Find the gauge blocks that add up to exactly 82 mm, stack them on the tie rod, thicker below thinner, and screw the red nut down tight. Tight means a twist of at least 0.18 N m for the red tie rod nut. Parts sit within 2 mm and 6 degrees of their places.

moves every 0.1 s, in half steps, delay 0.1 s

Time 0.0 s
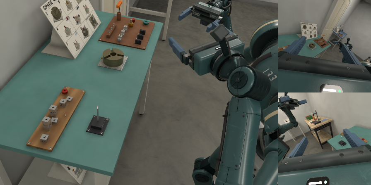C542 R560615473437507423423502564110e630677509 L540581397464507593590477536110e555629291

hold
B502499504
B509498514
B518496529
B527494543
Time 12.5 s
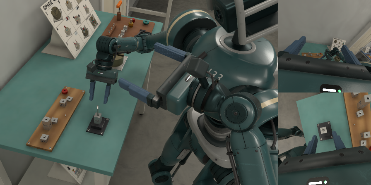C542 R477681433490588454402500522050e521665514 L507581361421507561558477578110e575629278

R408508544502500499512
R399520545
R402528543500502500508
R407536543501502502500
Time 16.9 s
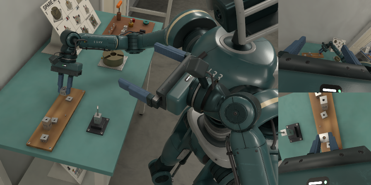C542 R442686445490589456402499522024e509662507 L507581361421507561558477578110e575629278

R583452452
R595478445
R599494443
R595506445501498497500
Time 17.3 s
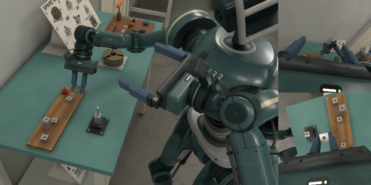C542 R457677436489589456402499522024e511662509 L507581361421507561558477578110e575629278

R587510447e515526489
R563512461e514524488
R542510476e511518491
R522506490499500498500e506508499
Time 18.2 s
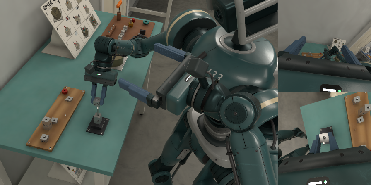C542 R477679425491589455402500522024e515667507 L507581361421507561558477578110e575629278

R500516500
R500516500
R500516500
R500522500
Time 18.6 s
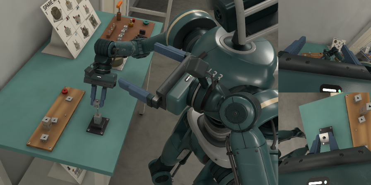C542 R477682425491589455402500522024e516668507 L507581361421507561558477578110e575629278

R500532500
R500540500
R500542500
R498538501
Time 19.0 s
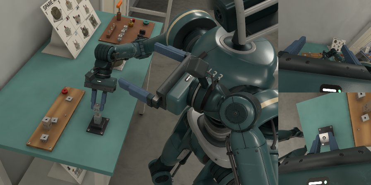C542 R477688425491589455402501522024e519669508 L507581361421507561558477578110e575629278

R498528501
R500518500
hold
R500504500
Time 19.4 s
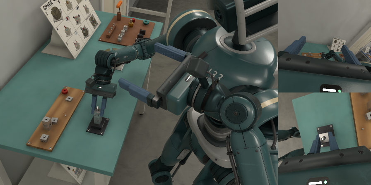C542 R477694425490589455402500521024e522670509 L507581361421507561558477578110e575629278

hold
hold
R500504500500500500516
hold
hold
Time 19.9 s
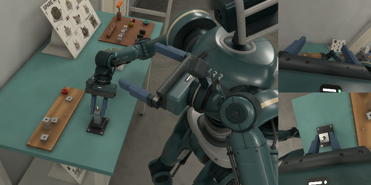C542 R477695425490589455402500521034e522670509 L507582361421507561558477578110e575629278

hold
R499488503
R502466511
R501440518500500500505
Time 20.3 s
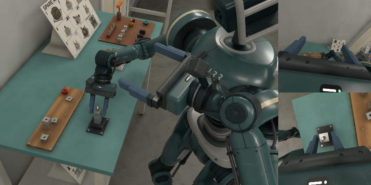C542 R477694425490589455402500521040e522670509 L507581361421507561558477578110e575629278

R500422521e477478504
R476434507500500500510
R440470480497498499500
R413500458497496499509
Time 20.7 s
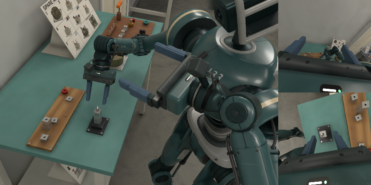C542 R476681428490589455402500522053e517666510 L507581361421507561558477578110e575629278

R404516450496494500500
R404520447497496502508
R405524449497496502500
R408530449497496502505e461498428
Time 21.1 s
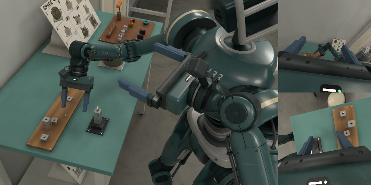C542 R457682419492588453402501518070e505666497 L507581361421507561558477578110e575629278

R414540455497498502500e467500431
R424550461497498502500
R434558466
R450556474
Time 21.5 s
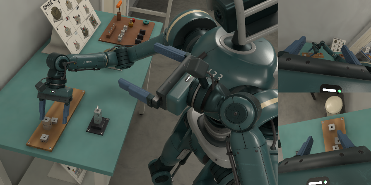C542 R437692408493586450401501515075e498666483 L507581361421507561558477578110e575629278

R467546482499500503500
R481528490499500503504
hold
hold
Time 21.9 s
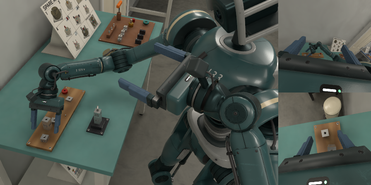C542 R431699404493586450401500515079e495665476 L507581361421507561558477578110e575629278

R501502502500500500497
hold
hold
hold
R498510492500500500478
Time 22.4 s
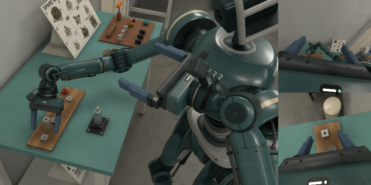C542 R431700405493586450401500515076e496665476 L507581361421507561558477578110e575629278

R498522485500498500471
R497530483
R498532489500500500486
R499526494
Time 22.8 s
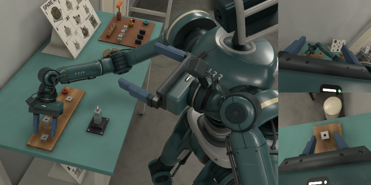C542 R431703402493586450401500514049e495666473 L507581361421507561558477578110e575629278

R499520498
R499512498
hold
hold
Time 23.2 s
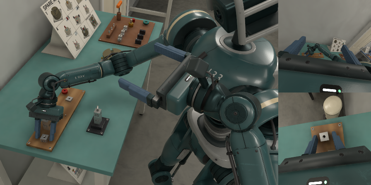C542 R431708402493586450401500514044e496666472 L507581361421507561558477578110e575629278

R502500499500500500474
hold
R500500500
hold
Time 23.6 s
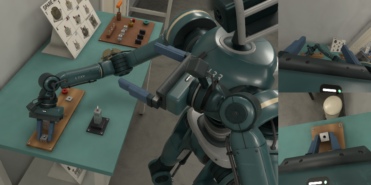C542 R431708401493586450401500514026e496667472 L507581361421507561558477578110e575629278

hold
hold
R500500500500500500493
R500500500500500500504
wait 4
R500478500
R501452502
R506428503
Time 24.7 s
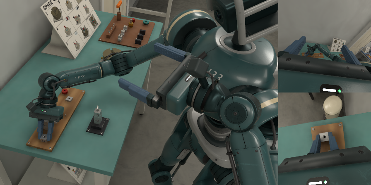C542 R431707401493586450401501514024e496666472 L507581361421507561558477578110e575629278

R516416507500502500500e495488515
R528408512500504500500
R540410521500504500500
R559424530500504500500
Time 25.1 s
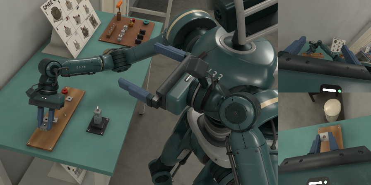C542 R433692402492586450401500515024e495663476 L507581361421507561558477578110e575629278

R576446539499504498500
R589470546499504498500e539520563
R594490547e547522565
R597500548501502497500e553520567
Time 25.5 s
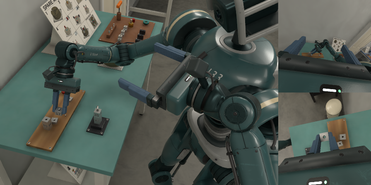C542 R448677411490586450402500519024e499665488 L507581361421507561558477578110e575629278

R595502549501502497500e555512567
R589506546502502499500e557508566
R581510541e556504560
R561512529
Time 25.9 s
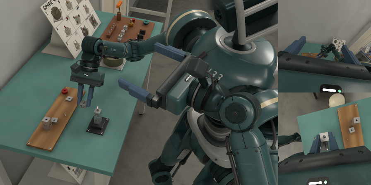C542 R468678421489586450402500521024e511668502 L507581361421507561558477578110e575629278

R539510519
R518506508
R506502503
hold
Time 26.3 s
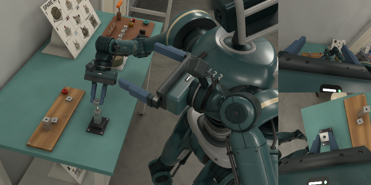C542 R477679425489586451402500521024e518668509 L507581361421507561558477578110e575629278

hold
R500506500
R500512500499502498500
R500516500
R500514500
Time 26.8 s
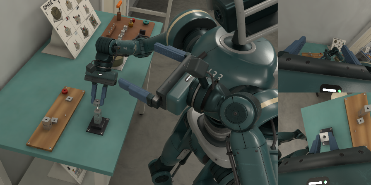C542 R477681425490586451402501522024e518668509 L507581361421507561558477578110e575629278

R500514500
R500516500
R500522500
R500526500
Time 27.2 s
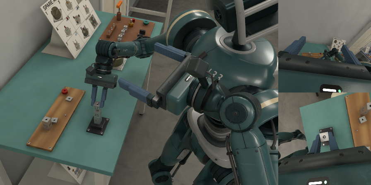C542 R477684425490586450402501522024e520669510 L507581361421507561558477578110e575629278

R500524500
R500516500
R500508500
hold
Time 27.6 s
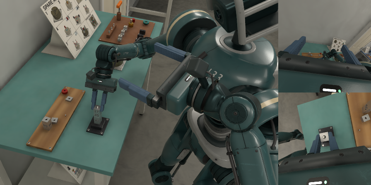C542 R477688425490586450402501522024e522670510 L507581361421507561558477578110e575629278

hold
R501504502502500499516
hold
R500502500500500500500
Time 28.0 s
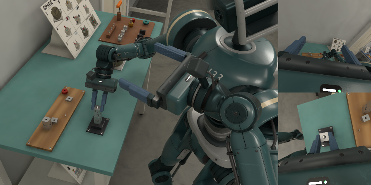C542 R477689425489586450402501522028e522670510 L507581361421507561558477578110e575629278

hold
R500496500
R501478506
R500458516502500499509
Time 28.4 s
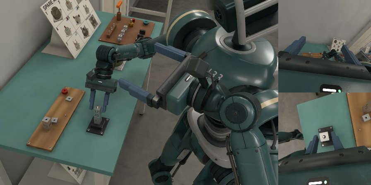C542 R477689425489586450402501522040e522670510 L507581361421507561558477578110e575629278

R485452534506500499500
R465460551514500496514
R442484564523500496500e464468502
R427508570527500494508e464474493
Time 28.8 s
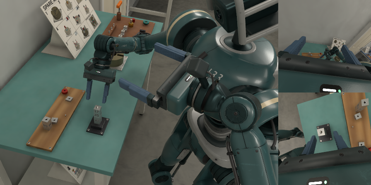C542 R474680432490589455403501522056e518664513 L507581361421507561558477578110e575629278

R421520571528500493500
R420522574531500494507
R424524572529500495500e461464493
R426528568528500496504e464456498
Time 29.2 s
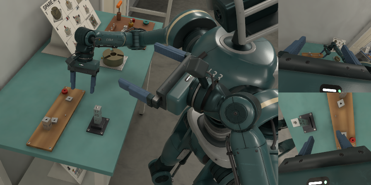C542 R458683447495596474402501522071e510659511 L507581361421507561558477578110e575629278

R429534564526500497500e467466491
R435544559521500497500
R446554550517500497500
R456556540513500499500
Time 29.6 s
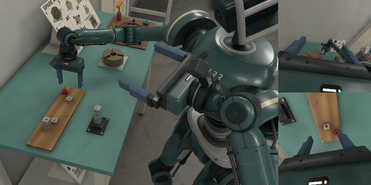C542 R443691461499600492402501522075e503652509 L507581361421507561558477578110e575629278

R469546527511500498500
R480532517507500500500
R491516508
hold
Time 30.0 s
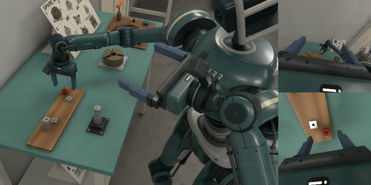C542 R437699467501600499402501522075e501653505 L507581361421507561558477578110e575629278

hold
hold
R497520499500500500475
R497536499500500500471
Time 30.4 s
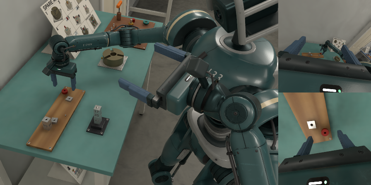C542 R436701467500600500402500522075e501653505 L507581361421507561558477578110e575629278

R499542498
R499532498
R500518500
hold
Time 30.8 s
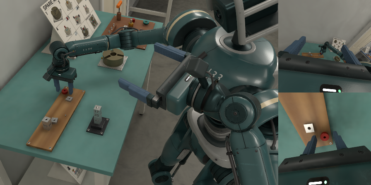C542 R436708467500600500402500522046e501655504 L507581361421507561558477578110e575629278

hold
R500500500500500500473
hold
hold
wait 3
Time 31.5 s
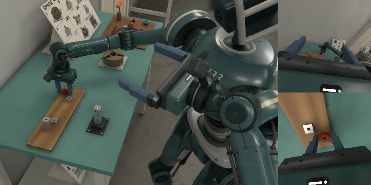C542 R436709467500600500402500522037e501656504 L507581361421507561558477578110e575629278

hold
hold
hold
R500500500500500500493
hold
R500500500500500500504
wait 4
R500478500
R502454499500496500500
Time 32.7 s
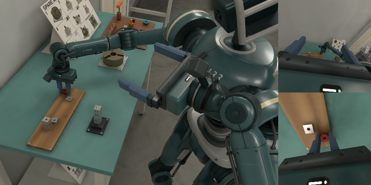C542 R436709467500600500402500522025e501656504 L507581361421507561558477578110e575629278

R508430491500488500500
R518416483500478500500
R524412477500470500500
R526416473499466498500e490464510
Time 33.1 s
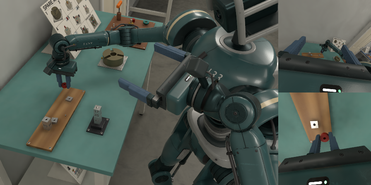C542 R437696465500600500401500513025e500651506 L507581361421507561558477578110e575629278

R533430465499464498500e489456513
R541446460500464500500e490454515
R549466453500464500500e494470510
R553480448499464498500e494476506
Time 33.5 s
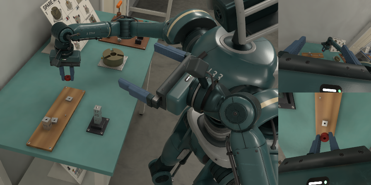C542 R444681458500600500401500488025e498643509 L507582361421507561558477578110e575629278

R559494443499464498500e493482500
R559498443499466498500
R562500439499464498500
R560502440499464498500e487500482
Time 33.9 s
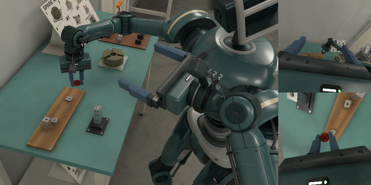C542 R456678447500600500407500463025e497640509 L507581361421507561558477578110e575629278

R560502440500464500500e483492480
R560502440500466500500e482496478
R557504444500468500500e481502472
R550506450499472498500e482496473
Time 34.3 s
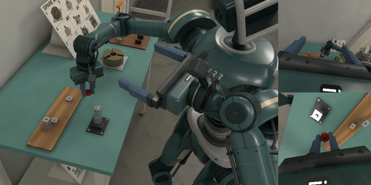C542 R469679435500600500420500440025e494639504 L507581361421507561558477578110e575629278

R536506463499478498500e486494480
R524506477500486500500
R512504489
R504500495500498500500
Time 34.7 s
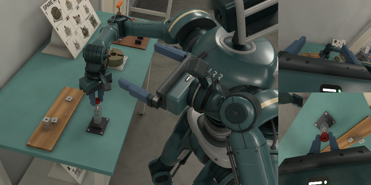C542 R477680426500600500431500428025e491639500 L507581361421507561558477578110e575629278

hold
hold
R498508501
R497516502
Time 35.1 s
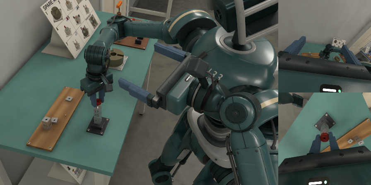C542 R478680426500600500432500427025e491639499 L507581361421507561558477578110e575629278

R497520502
R498516501
R500514500
R500512500
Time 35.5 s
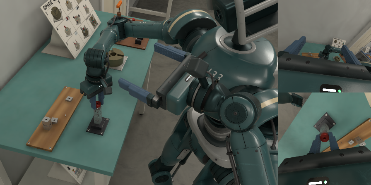C542 R477683426500600500432500427025e491640499 L507581361421507561558477578110e575629278

R500508500
hold
hold
R498506501500544500500
R498506501500586500500
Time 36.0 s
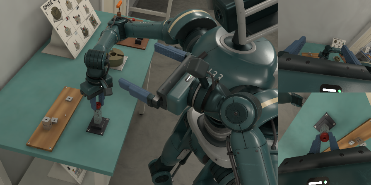C542 R477684426500600500430500429025e491641499 L507581361421507561558477578110e575629278

R498506501500606500500
R498506501502608499500
R498506501502610499500
R498506501502610499500
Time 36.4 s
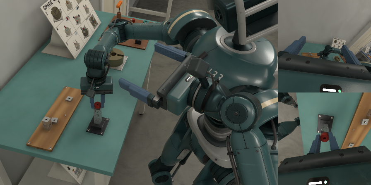C542 R477684426500600500400500495025e492643499 L507581361421507561558477578110e575629278

R498506501500610500500e501502497
R498506501502608499500e498494501
R498506501502610499500
R497506502502608499500
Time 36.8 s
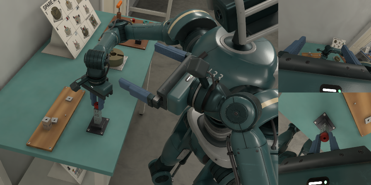C542 R477684426500600500419500559025e492643499 L507581361421507561558477578110e575629278

R497506502500608500500
R497506502502608499500e499494503
R497506502502610499500
R497506502502608499500
